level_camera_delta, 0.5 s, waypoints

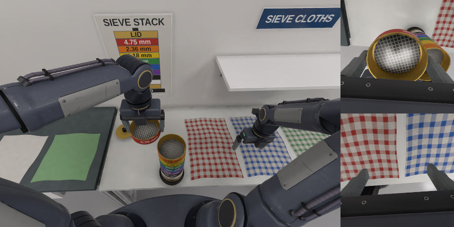R 347 618 322, 0 100 0, 100 0 3, 110. L -85 431 295, -1 100 0, 100 1 3, 102. Base. Head -6 50. Camera 751, 0 77 64, 100 0 0

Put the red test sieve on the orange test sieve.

R501500500500500500500 L590512463500500499490
